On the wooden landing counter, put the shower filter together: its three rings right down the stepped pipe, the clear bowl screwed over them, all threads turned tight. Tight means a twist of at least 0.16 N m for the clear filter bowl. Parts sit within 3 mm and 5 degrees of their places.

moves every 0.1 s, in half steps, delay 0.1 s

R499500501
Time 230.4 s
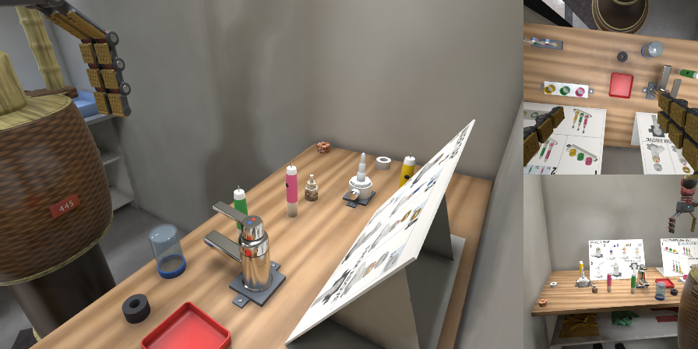C529 R448527322500600500548500588132e385396379

B501503502
B504511508
B508521517
B512532525
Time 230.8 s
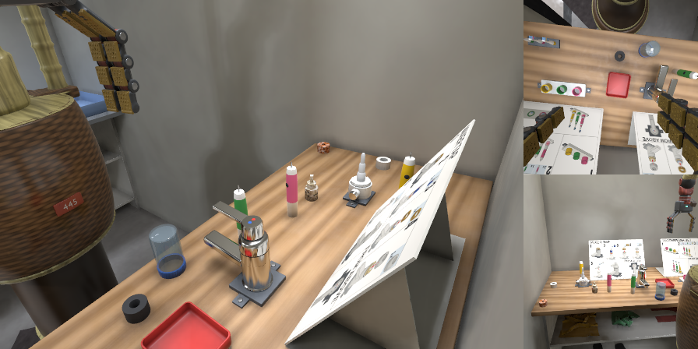C529 R452527325501600500547500588132e387396380

B516541532
B518549538
B520555543
B522559546
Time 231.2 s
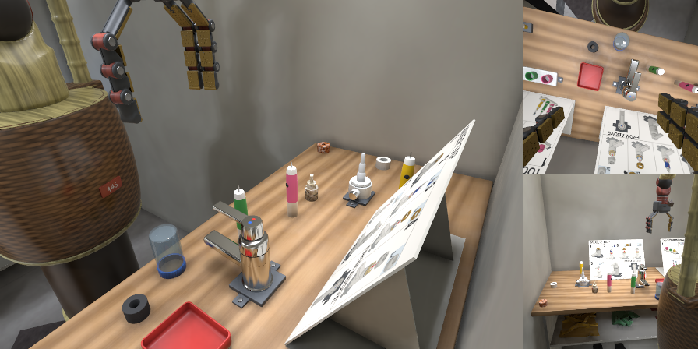C529 R476527351500600500537500593132e404396396

B522562548
B522562548
B521560546
B520556543
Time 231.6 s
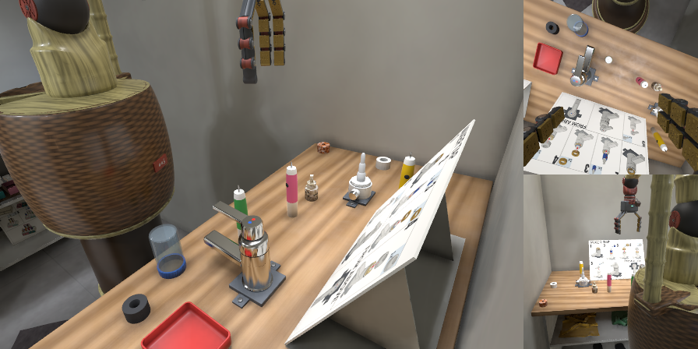C529 R503527389500600500524500597132e425396424

B518550539
B516542533
B513533526
B509522518
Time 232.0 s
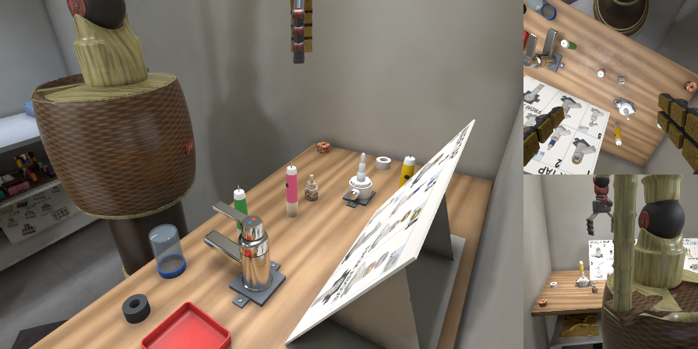C529 R521527422500600499513501599132e440396449

B504511509
hold
hold
hold
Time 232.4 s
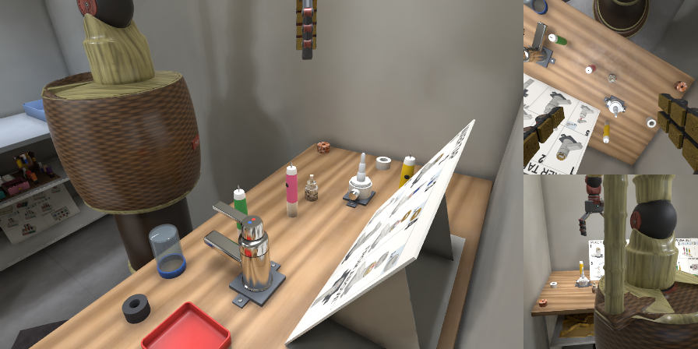C529 R524526428500600500511500599132e444396456

hold
R512510510500504500460
R528522518500508500460
R549536531500512500460
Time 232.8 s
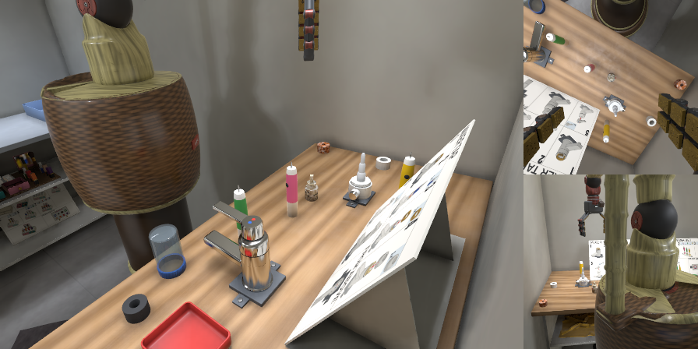C529 R526528430500600500513500599132e445396456

R564546538500518500500
R574552546499520499460
R578554550500522497460
R579554551500522497460
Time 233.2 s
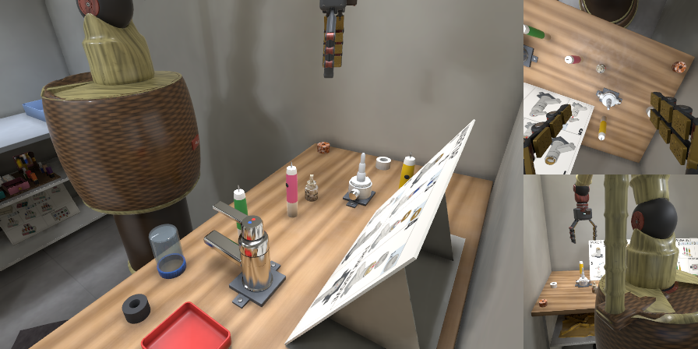C529 R541538438499600499526501597111e459403457

R581556550500522497460
R581556550501522499464
R581556550501522499500
R580558549500522497500
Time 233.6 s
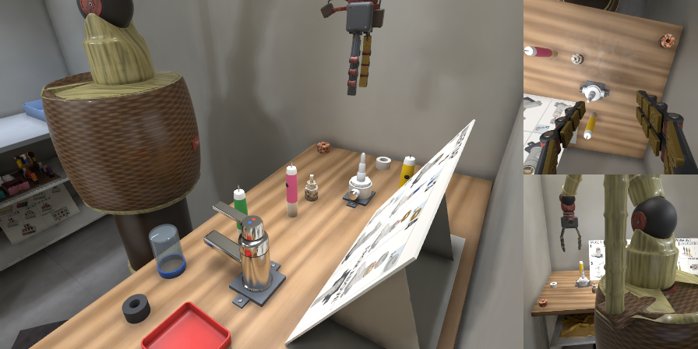C529 R559550449499600500542501591074e476415460

R578560547502522496500
R575566547502522496500
R571572543500520497500
R566578540500514497500
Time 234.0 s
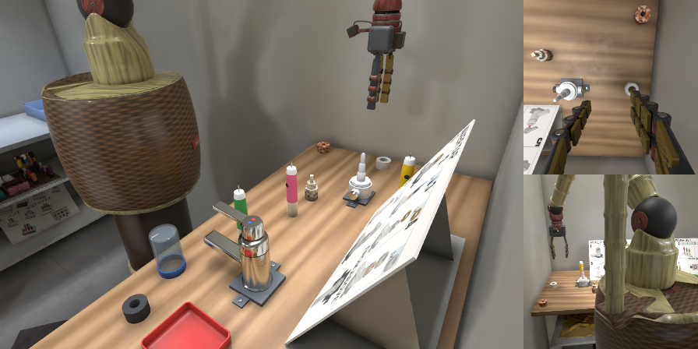C529 R576564460499600500557501582062e491431464

R560584534500508497500
R547594529
R533602521
R518598510
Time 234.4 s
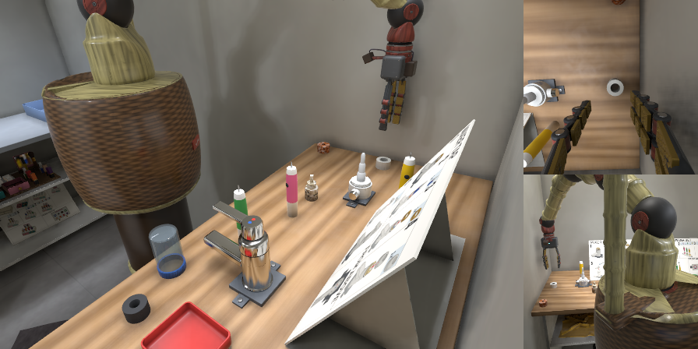C529 R588583467498600500561502579062e503450469

R506588503
R499566499
R500544497
R500520497
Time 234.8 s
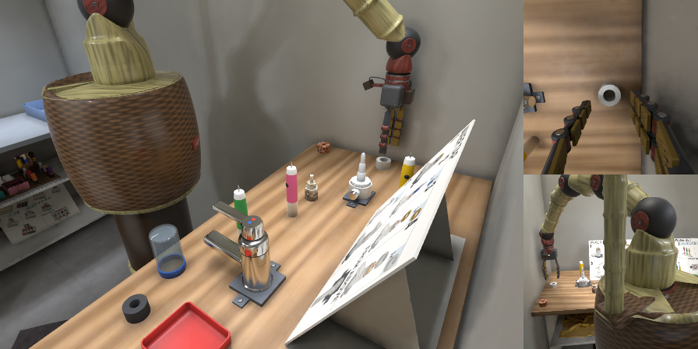C529 R590600468499600500561501579062e508465470

hold
R499498499
hold
hold
hold
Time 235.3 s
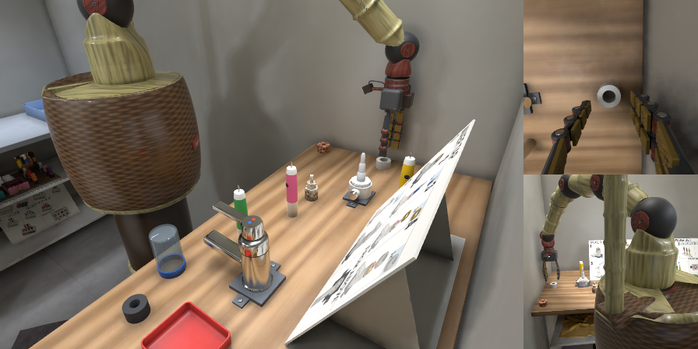C529 R590602468500600500561500579062e509467469

R496500498
hold
R496500498
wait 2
R496502498
R494506500
R494510500
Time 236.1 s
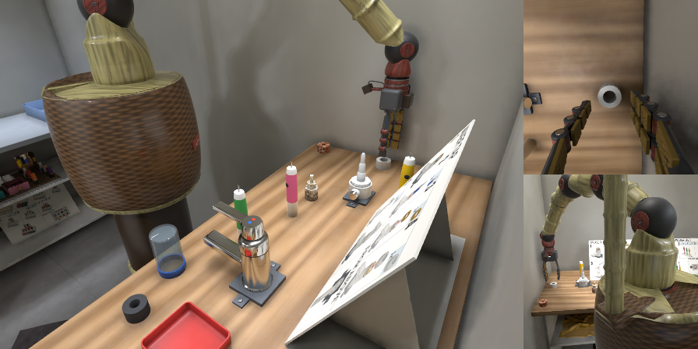C529 R590602468500600500561500579062e509467469

R494512500
R494512500
R494510500
R497510500
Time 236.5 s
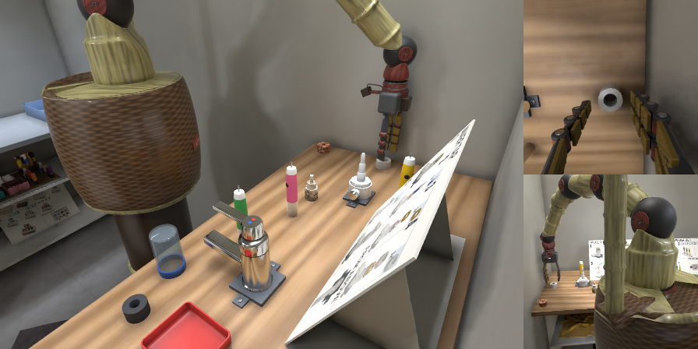C529 R589604468500600500561500579062e509468469

R499510499
R499512499
R499512499
R497512500
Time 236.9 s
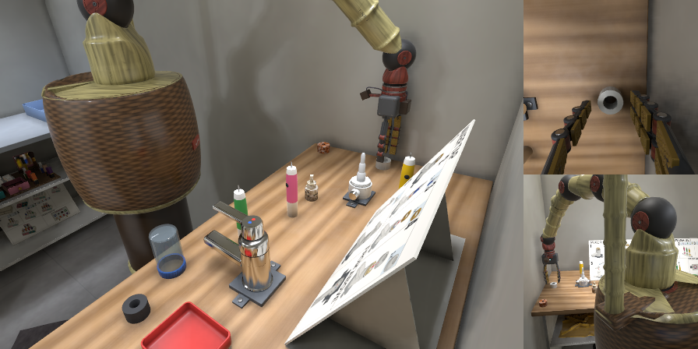C529 R589607469500600500561500579062e509470469

R497510500
R499510499
R499512499
R497512497
